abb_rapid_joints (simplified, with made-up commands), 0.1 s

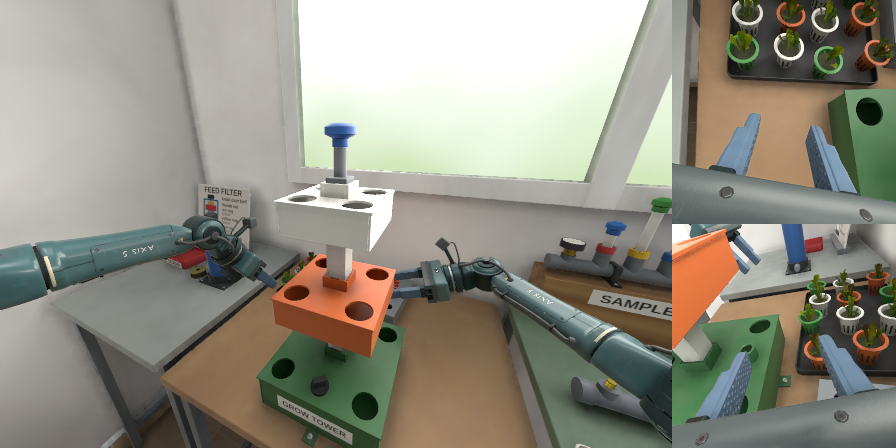R joints 67 39 -63 61 -42 61 -78, 625 -147 153, 23 93 -30, 97 -24 0, 66. L joints 101 40 -105 77 -77 49 -6, 644 182 158, 45 -37 -81, -63 -77 0, 46. Torso joints 262. Base. Head 0 20. Camera 122 -1 500, 94 0 -34, 0 -100 0
T_ROB_R: MoveAbsJ [66.7,39.0,-62.7,60.8,-42.3,60.8,-77.9], v10, fine, tool0;
T_ROB_R: g_MoveTo 66.1;
T_ROB_L: MoveAbsJ [101.2,40.4,-104.6,77.0,-76.7,49.4,-5.5], v10, fine, tool0;
T_ROB_L: g_MoveTo 45.6;
Set_torso [261.6];
Set_base [0.0,0.0,0.0];
Set_head [-0.1,20.1];

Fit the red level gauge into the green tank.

T_ROB_R: MoveAbsJ [66.8,38.8,-62.8,60.6,-42.4,60.9,-77.9], v30, fine, tool0;
T_ROB_L: MoveAbsJ [101.0,40.3,-104.5,76.8,-76.6,49.4,-5.7], v40, fine, tool0;
Set_base [9.6,9.2,-1.0];
Set_head [-0.1,20.2];
